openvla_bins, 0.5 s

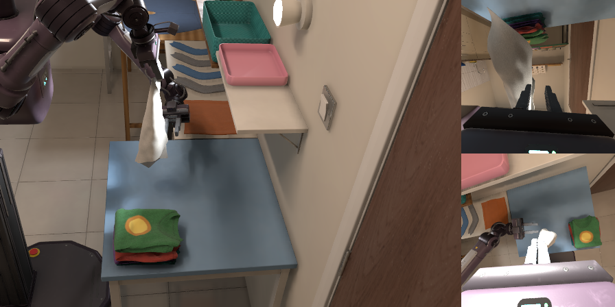R -207 -231 1400, 20 64 74, 4 75 -66, 2. L -198 -70 1605, 0 68 -73, 100 -6 -5, 28. Base. Camera 1203, 9 -77 -63

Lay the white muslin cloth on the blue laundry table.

128 128 128 128 128 128 7 130 137 119 128 128 128 64 128 128 128
